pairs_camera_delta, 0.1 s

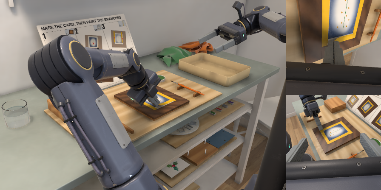R 247 -187 1008, -88 46 -6, -29 -44 85, 110. L 44 24 957, 43 52 74, 59 -78 21, 0. Base. Camera 506, 3 -89 -45

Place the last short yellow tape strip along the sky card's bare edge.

R: position x=+0 y=+0 z=+0 | L: position x=+0 y=+5 z=+1 rotation rx=+0.0 ry=-0.3 rz=+0.1 grip=+1 | base forward=+0 left=+0 turn_left=+0.0
